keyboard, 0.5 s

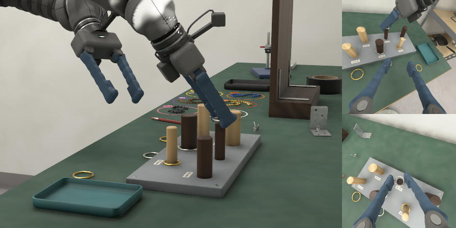R 94 228 1043, 55 81 20, 29 4 -96, 31. L -97 204 1137, 45 65 -61, -73 -13 -67, 50. Camera 332, 0 21 98, 100 0 0

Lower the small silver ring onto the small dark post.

R> d1 f13 s1 x8
